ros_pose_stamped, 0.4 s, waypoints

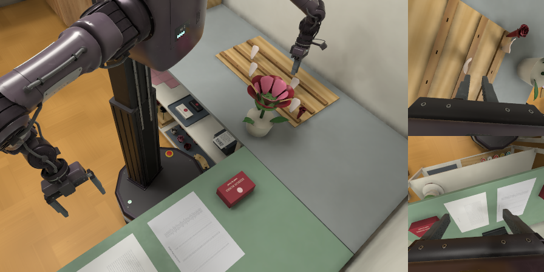R 70 -449 959, 42 0 -91, 42 89 19, 110. L 382 573 890, 12 -30 -95, -8 -95 29, 24. Base. Camera 510 -612 1822, -25 54 -81, 85 52 8
right_pose: {position: {x: 0.0699, y: -0.4489, z: 0.9595}, orientation: {x: 0.233, y: 0.948, z: 0.050, w: 0.209}}
right_gripper: {position: 0.1100}
left_pose: {position: {x: 0.3822, y: 0.5725, z: 0.8904}, orientation: {x: 0.986, y: -0.028, z: 0.066, w: 0.148}}
left_gripper: {position: 0.0236}
base: {forward: 0.0000, left: 0.0000, turn_left: 0.000}

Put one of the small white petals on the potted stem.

right_pose: {position: {x: 0.0695, y: -0.4489, z: 0.9585}, orientation: {x: 0.235, y: 0.948, z: 0.050, w: 0.210}}
left_pose: {position: {x: 0.3853, y: 0.5907, z: 0.8584}, orientation: {x: 0.987, y: -0.014, z: 0.076, w: 0.141}}
base: {forward: 0.0000, left: 0.0000, turn_left: -0.001}
